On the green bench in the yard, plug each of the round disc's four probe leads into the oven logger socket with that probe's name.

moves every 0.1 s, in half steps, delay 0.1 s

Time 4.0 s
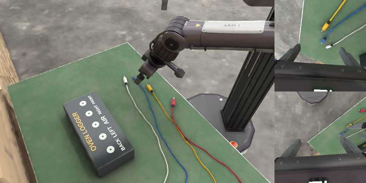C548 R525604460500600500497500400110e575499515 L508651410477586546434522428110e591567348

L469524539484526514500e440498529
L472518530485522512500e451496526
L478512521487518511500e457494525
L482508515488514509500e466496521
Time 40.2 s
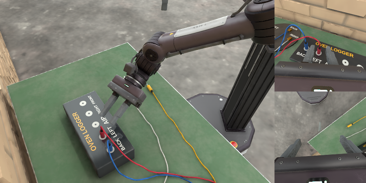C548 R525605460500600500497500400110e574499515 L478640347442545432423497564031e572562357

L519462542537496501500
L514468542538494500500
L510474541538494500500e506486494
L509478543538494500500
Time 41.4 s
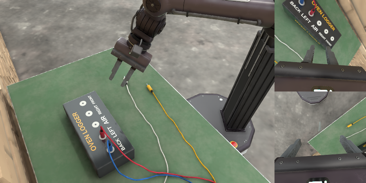C548 R525604460500600500497500400110e575499515 L484630376454587481413460529031e580558352

L507510558533488488500
L508514559533488488500
L507516561533488488500
L508522559533488485500
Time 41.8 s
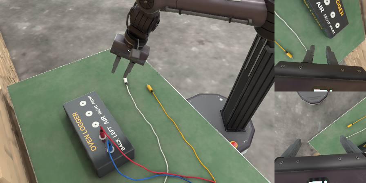C548 R525605460500600500497500400110e575499515 L485633389464593501407464511031e576559354

L507526561531488484500
L509532562529486483500e470514522
L508536564529486483500e473512521
L510544565530486481500e471524524
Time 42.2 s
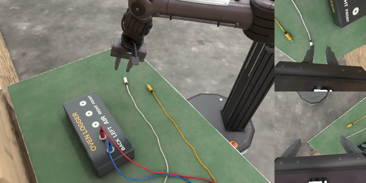C548 R525604459500600500497500400110e574499515 L486639402475595520403475494031e571562357

L510554560529488480500e472534527
L509562557527488479500
L508568545523488481500
L506562532518490485500
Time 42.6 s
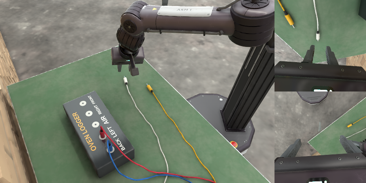C548 R525605460500600500497500400110e575499515 L488652414487592538402494481031e566568363

L506548518
L505530508501498498500
L503512502500500500500
L503502502
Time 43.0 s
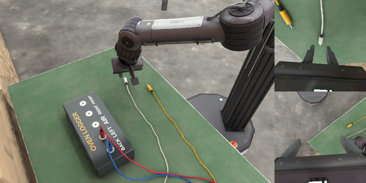C548 R525605460500600500497500400110e575499515 L488662417490590543403500477031e563574367

hold
hold
L500504504
L499512509
L501522510
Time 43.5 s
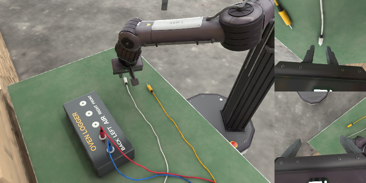C548 R525604460500600500497500400110e575499515 L488663418490590543403500477031e563574367

L500530507
L501532506
L502530504
L501520503
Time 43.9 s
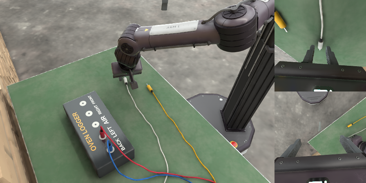C548 R525605460500600500497500400110e575499515 L488669419490590543403500477031e561577370

L502510501
hold
hold
L504500500498500499469
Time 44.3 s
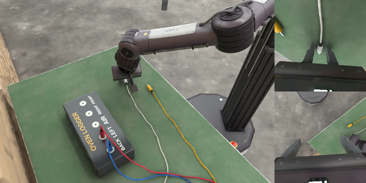C548 R525604460500600500497500400110e575499515 L487672419490590543403500478031e561579371

hold
hold
hold
L505500503
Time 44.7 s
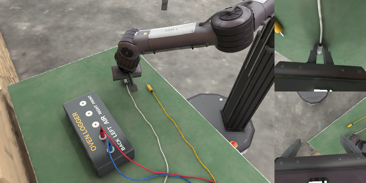C548 R525605460500600500497500400110e575499515 L487672419490590543403500477013e561579371

hold
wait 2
L503490502
L503476502499500502500
L498458499495504509500
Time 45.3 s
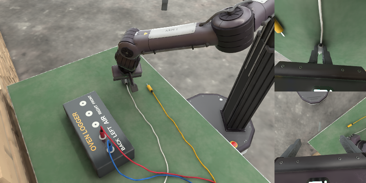C548 R525605460500600500497500400110e575499515 L488672419491590542403500477011e561578371

L496446491490508513500
L493440484484512518500
L489440479480514521500
L487446476477514521500e504464486
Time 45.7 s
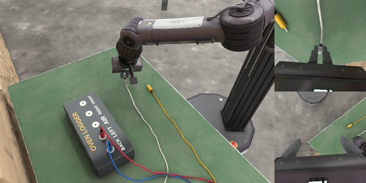C548 R525604460500600500497500400110e575499515 L486662417484592536402490483011e564573366

L484452472475514522500
L486458470475514522500
L487460468473516521500
L485464467471514520500
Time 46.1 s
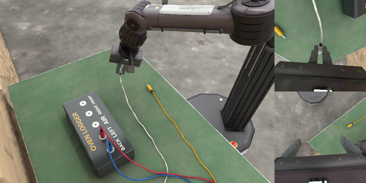C548 R525605460500600500497500400110e575499515 L483651410472593522404472497011e566566362

L485468467472514518500
L485472467471514517500
L485472467471514517500
L485474467469514516500
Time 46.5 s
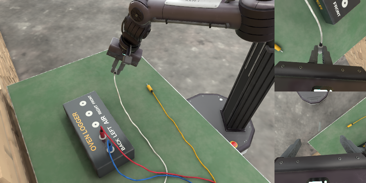C548 R525605460500600500497500400110e575499515 L479644403460592506410460515011e568563360

L484476465470512514500
L484478465470512514500
L484480465468512513500
L484484465467510512500
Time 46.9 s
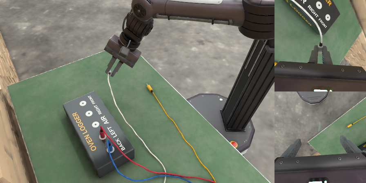C548 R525605460500600500497500400110e575499515 L475640395450586490417456534011e569561359

L484484465468510511500
L484486465466510510500
L484488465466510510500
L484492465465510507500e488494512
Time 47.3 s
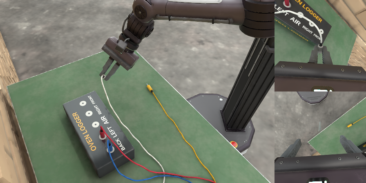C548 R525605460500600500497500400110e575499515 L471637386442577474424460551011e569560360

L484492465465508507500
L483494466465508507500
L484500465464508506500
L484506465465506504500
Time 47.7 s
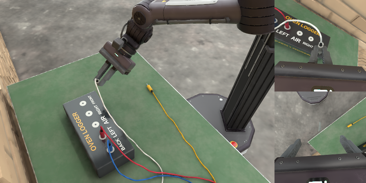C548 R525604460500600500497500400110e575500515 L467636378436565459430471565011e567559361

L484512465466506502500
L484518465464506501500
L484524469466504502500
L485530474473502502500
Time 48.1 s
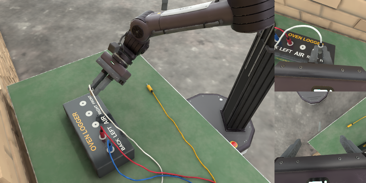C548 R525604460500600500497500400110e575500515 L462639370433551447434489574011e563560365

L488536478481502500500
L492534486
L496522495
L502510501500500500500
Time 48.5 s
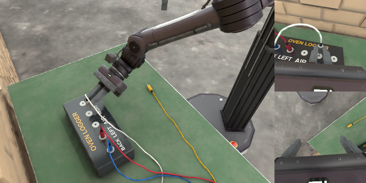C548 R525605460500600500497500400110e575500515 L459646364432542441435500576011e558564370

hold
hold
hold
L501498498
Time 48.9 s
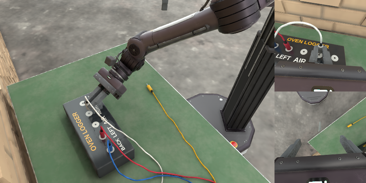C548 R525604460500600500497500400110e575500515 L459648364432543441435500576011e558565371

L500500496
L501504498
L502504501499500502500
L503504502
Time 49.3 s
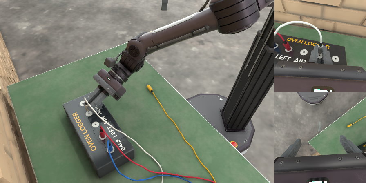C548 R525605460500600500497500400110e575500515 L458649364432542441435500576011e558565371

L503506502
L503508502
L503508502
L502512501
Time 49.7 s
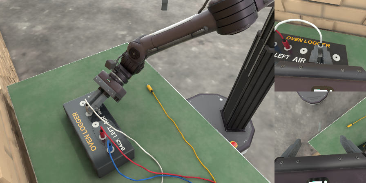C548 R525605460500600500497500400110e575500515 L459651364431542441434500576011e557567372

L503518502
L505530503500502496500
L508540502504502490500e489512519
L508540502e492510514
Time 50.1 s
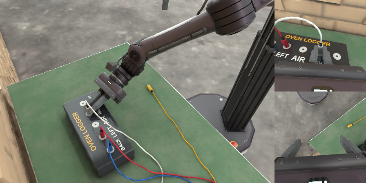C548 R526604460500600500497500400110e575500515 L459653364431540440434500576011e556568373

L510544504505504489500
L511552505506504487500
L513562506508504484500
L514560504
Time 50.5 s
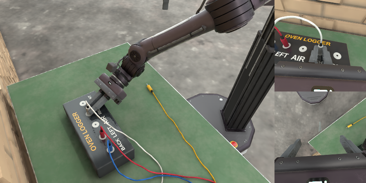C548 R526604460500600500497500400110e574500514 L459654364431540440435500576011e555569375

L514556504
hold
hold
L508530502506502490500
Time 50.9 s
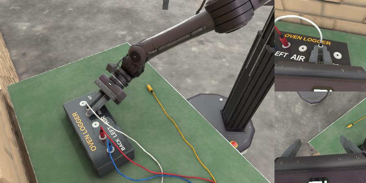C548 R526604460500600500497500400110e574500514 L459654364431540440435500576011e555569375

L504508500503500495500
L502498501502500497500
L502494501
hold
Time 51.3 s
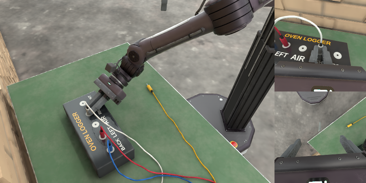C548 R525605459501600500497500400110e574500515 L458654364432542440434501576011e556568374

L502492501
hold
hold
L503496502
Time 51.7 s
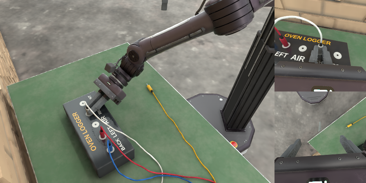C548 R525604460500600500497500400110e575499515 L458654364432543441435501576011e556568374

L503500502499500502520
hold
hold
hold
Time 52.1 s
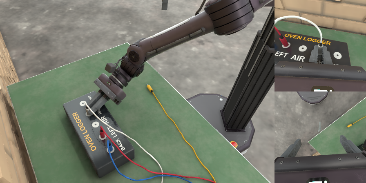C548 R525604460500600500497500400110e575499515 L458654364431542441435500576011e556568374

hold
hold
hold
L509492508
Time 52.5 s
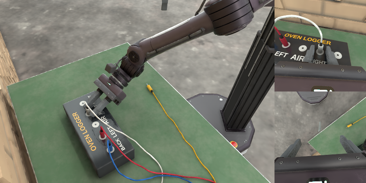C548 R525604459500600500497500400110e575499515 L458655363431542441435500576031e556568374

L518484516
L529472525
L538462533504498500500
L537456532517496503500
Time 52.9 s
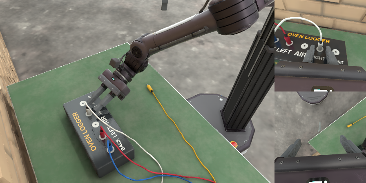C548 R525604460500600500497500400110e575499515 L463651367431542441435500576031e557566371

L534458528528496503500
L529462525536496503500
L528468524536494503500
L526472523537492501500
